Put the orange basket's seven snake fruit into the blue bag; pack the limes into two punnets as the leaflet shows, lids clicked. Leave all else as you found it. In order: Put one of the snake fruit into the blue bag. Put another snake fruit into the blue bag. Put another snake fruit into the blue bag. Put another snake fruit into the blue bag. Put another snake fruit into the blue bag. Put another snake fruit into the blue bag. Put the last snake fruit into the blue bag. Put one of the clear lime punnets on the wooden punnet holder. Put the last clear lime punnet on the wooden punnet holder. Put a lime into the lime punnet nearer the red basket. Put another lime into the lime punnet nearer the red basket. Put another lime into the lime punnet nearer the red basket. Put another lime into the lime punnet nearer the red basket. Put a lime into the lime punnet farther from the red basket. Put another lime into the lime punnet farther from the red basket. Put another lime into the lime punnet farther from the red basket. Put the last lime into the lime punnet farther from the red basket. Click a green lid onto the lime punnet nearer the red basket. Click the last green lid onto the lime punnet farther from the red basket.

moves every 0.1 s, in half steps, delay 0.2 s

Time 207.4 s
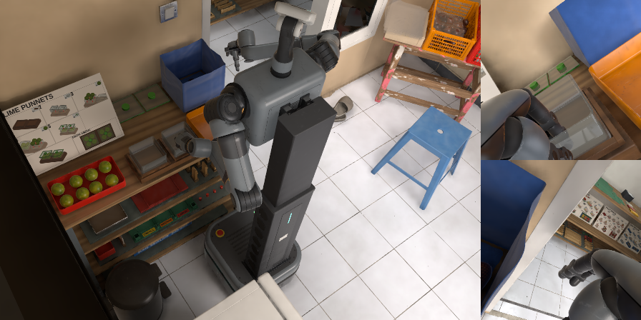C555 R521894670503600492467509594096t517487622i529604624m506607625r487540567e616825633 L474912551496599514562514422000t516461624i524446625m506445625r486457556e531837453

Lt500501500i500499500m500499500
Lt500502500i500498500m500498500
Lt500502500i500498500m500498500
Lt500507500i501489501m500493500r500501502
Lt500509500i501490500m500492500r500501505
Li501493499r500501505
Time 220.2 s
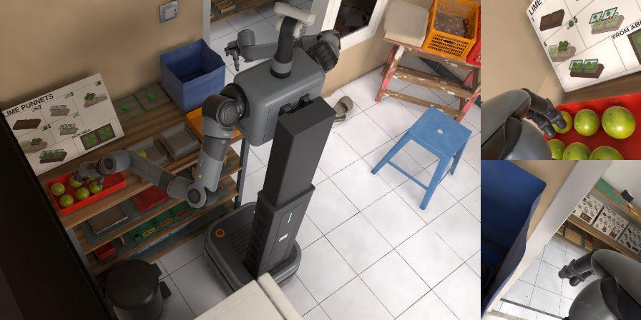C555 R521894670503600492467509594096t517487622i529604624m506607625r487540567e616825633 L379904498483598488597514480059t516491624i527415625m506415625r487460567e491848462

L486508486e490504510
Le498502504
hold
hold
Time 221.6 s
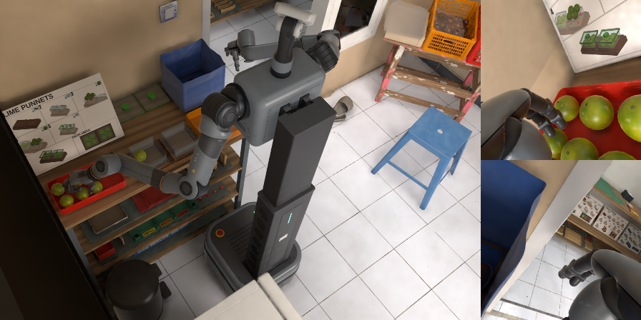C555 R521894670503600492467509594096t517487622i529604624m506607625r487540567e616825633 L372916497486598484599514495059t516491624i527415625m506415625r487460567e486854475

hold
Lt501500500
Lt501497500i500502500m500503500
Lt501491500i499508500m500509500
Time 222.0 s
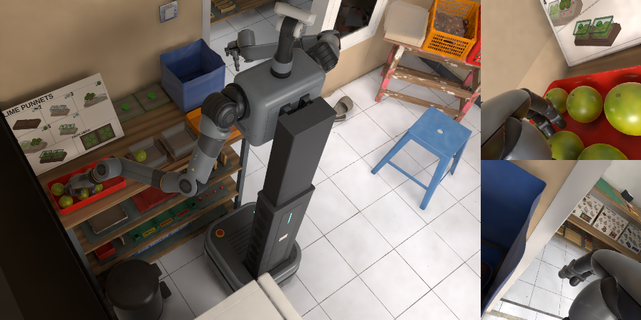C555 R521894670503600492467509594096t517487622i529604624m506607625r487540567e616825633 L372920496486598483599514495059t516491624i527415625m506415625r487460567e486855476

Lt500488500i499512500m500512500
Lt500489500i499511500m500511500
Lt500498499i500501499m500501499r500500499
Lt501493499i500501499m500501499r500500497
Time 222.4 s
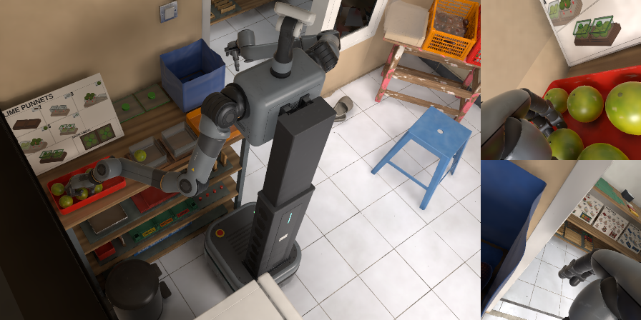C555 R521894670503600492467509594096t517487622i529604624m506607625r487540567e616825633 L372920496486598483599514495043t517484624i526423625m506424625r487460567e486855476

Lt501487498i500503499m500503498
L500500500m500505499r500500497
Lt501487498i499508499m500507498r500500497
Lm500508498r500500497
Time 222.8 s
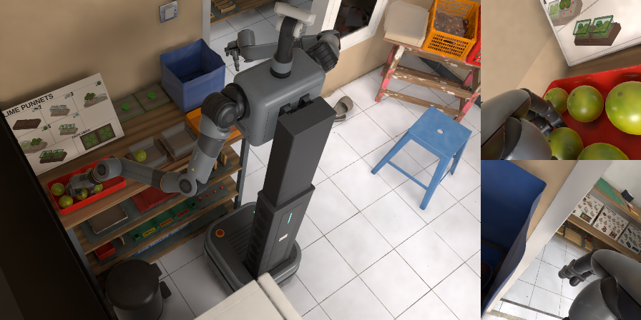C555 R521894670503600492467509594096t517487622i529604624m506607625r487540567e616825633 L372920496486598483599514495041t517482623i526423624m506424624r487460564e486855476

Lr500500497
Lm500507499r500500497
hold
Lm500506499r500499497
hold
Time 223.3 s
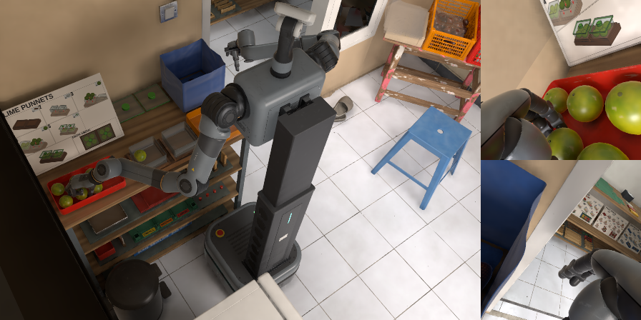C555 R521894670503600492467509594096t517487622i529604624m506607625r487540567e616825633 L372920496486598483599514495040t517482624i526425624m506425624r487460560e486855476

hold
Lr500499499
hold
L500494500
L502476500
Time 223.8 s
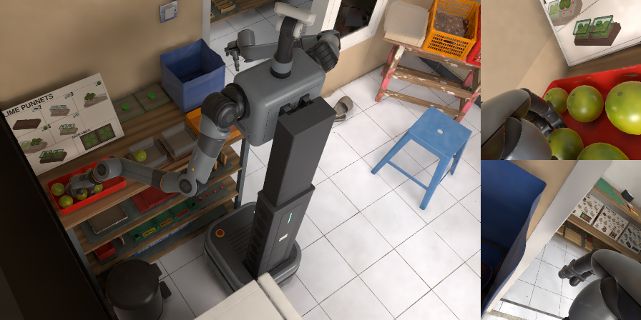C555 R521894670503600492467509594096t517487622i529604624m506607625r487540567e616825633 L372920496486598483599514495040t517482624i526425624m506425624r487458557e486855476

L506456502500502500500
L520438513502508502500
L541428527506514502500
L561436542508518504500e547484455
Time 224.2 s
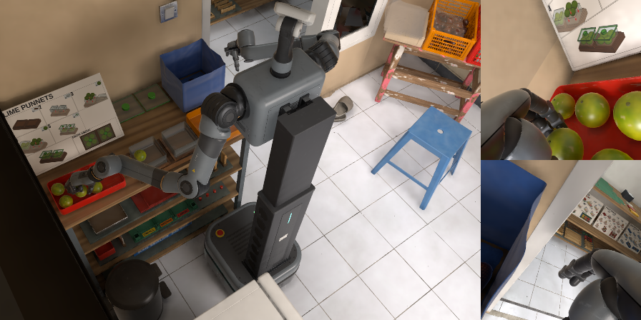C555 R521894670503600492467509594096t517487622i529604624m506607625r487540567e616825633 L374912498484597484599515493040t517482624i526425624m506425624r486458557e488854472

L575450554508520504500
L582460560508522504500
L584466562508522504500
L584472562508522504500
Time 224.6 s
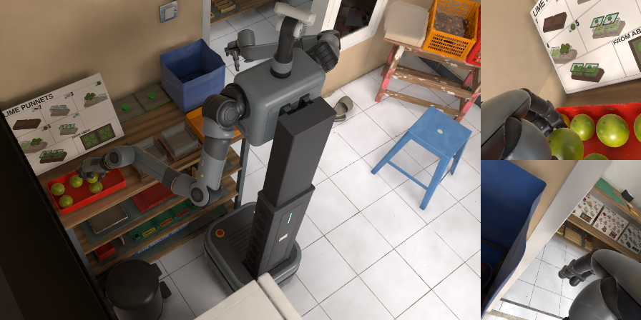C555 R521894670503600492467509594096t517487622i529604624m506607625r487540567e616825633 L389900509480598492596518479040t517482624i526425624m506425624r486458557e500851463

L584478564508522504500
L586480564510522504500e550486485
L586482564510522502500
L586488564508522502500
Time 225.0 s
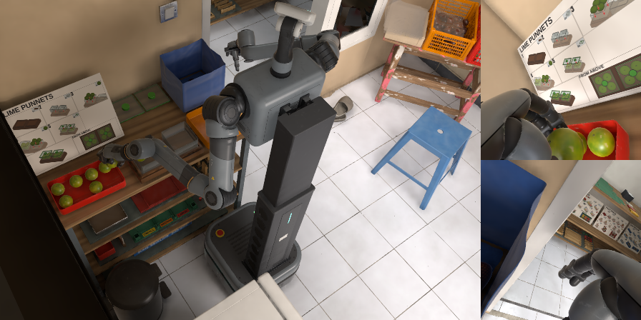C555 R521894670503600492467509594096t517487622i529604624m506607625r487540567e616825633 L407894523476597502591523465040t517482624i526425624m506425624r486458557e512849460

L586496564508522504500
L586506564508522504500
L580518562508522504500e534488497
L565542550508522504500e518490496
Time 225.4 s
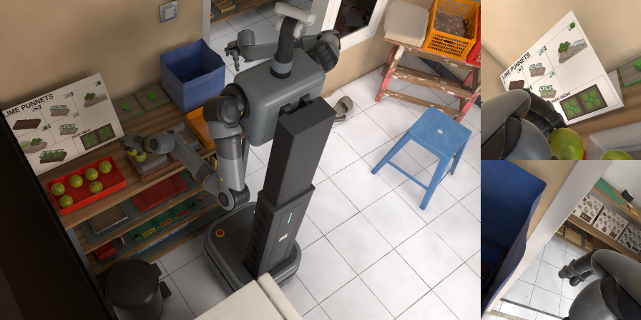C555 R521894670503600492467509594096t517487622i529604624m506607625r487540567e616825633 L426893538474596511583528452040t517482624i526425624m506425624r486458557e524847460

L549564535508518502500e510498502
L524566517506510502500e502506508
L506558506e494508510
L502546502e492508510
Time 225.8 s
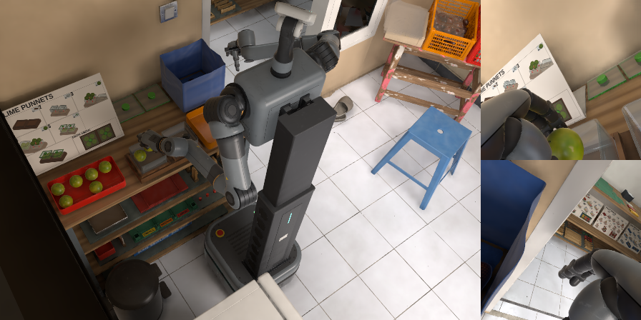C555 R521894670503600492467509594096t517487622i529604624m506607625r487540567e616825633 L437905546474595519576533443040t517482624i526425624m506425624r486458557e527846461

L502532502t500491499i500504500m500504499e498508510
L502516502t500497500i500501500m500501500e502506508
Lt500501500i500499500m500499500e500502502
Lt500501500i500499500m500499500
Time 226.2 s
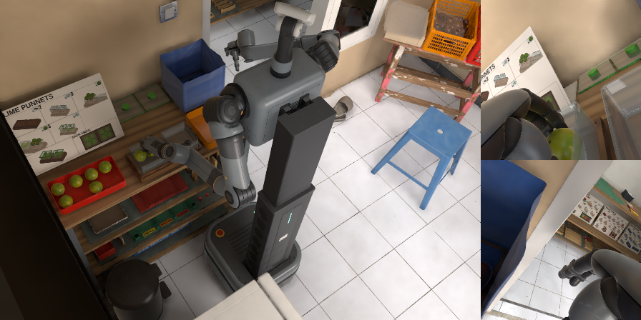C555 R521894670503600492467509594096t517487622i529604624m506607625r487540567e616825633 L437912547474594520575533443041t517482624i526424625m506425625r486458557e527848463

L500500498t500501500i500498500m500498500
Lt500502500i500498500m500498500
Li500498500m500498500
Lm500498500r500500501
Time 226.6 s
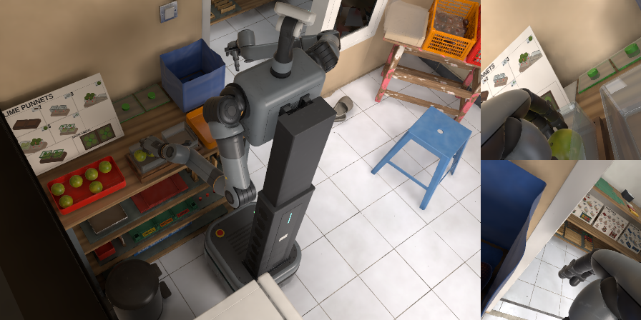C555 R521894670503600492467509594096t517487622i529604624m506607625r487540567e616825633 L437912546474594520575533443045t517485624i526422625m506423625r486458557e527848463

Lr500501504
Lr500501505
Lr500501505
Lr500501504
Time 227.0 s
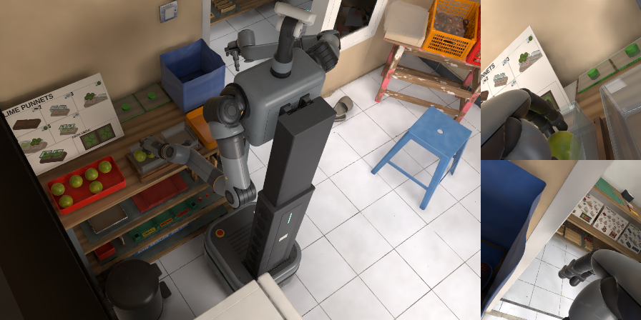C555 R521894670503600492467509594096t517487622i529604624m506607625r487540567e616825633 L437912546474594520575533443048t517486624i526421625m506421625r487459560e527848463

hold
hold
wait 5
L500480500
L500458500
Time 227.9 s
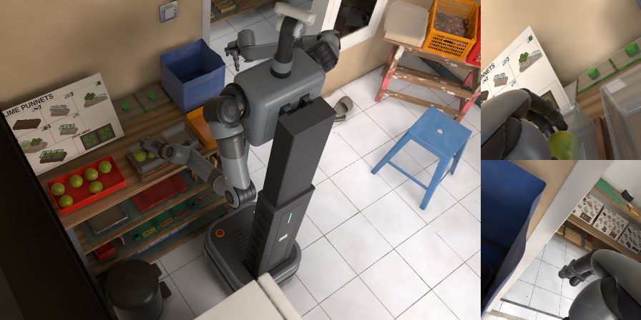C555 R521894670503600492467509594096t517487622i529604624m506607625r487540567e616825633 L437912546474594520575533443048t517486624i526421625m506421625r487460564e527848463

L500444498500498498500
L496436494500496498500t500502500i500497500m500497500r500500501
L473438477498488496500t500506500i501494500m500494500r500500502
L449448455498478492500t500505500r500500502
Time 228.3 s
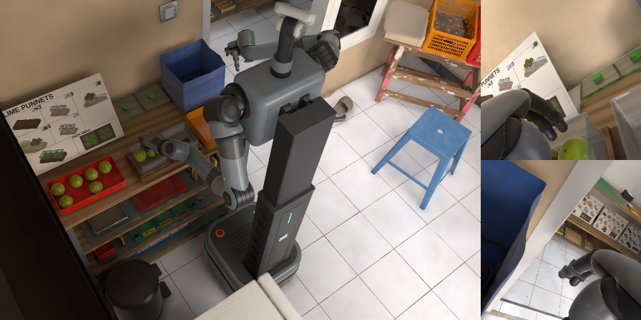C555 R521894670503600492467509594096t517487622i529604624m506607625r487540567e616825633 L437903546474595519576532444049t517486624i526421625m506421625r487460564e523844457

L433470444498474492500
L424492436496474492500r500500501
L422508432496472492500
L422514434498472494500
